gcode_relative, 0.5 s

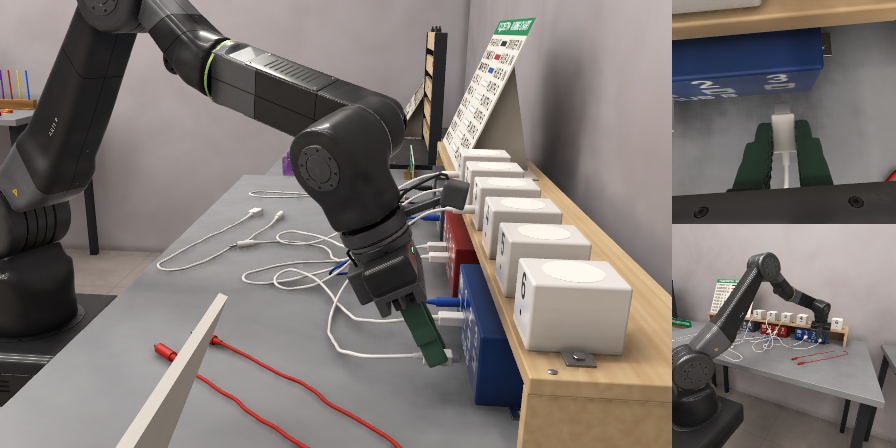R 692 -318 48, 45 0 -89, 1 -100 0, 17. Base. Camera 642 -938 362, -8 96 -28, 100 9 1

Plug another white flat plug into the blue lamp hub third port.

G91 G1 X0.0 Y1.3 Z0.3 A0.0 B0.0 C0.0 S10.0
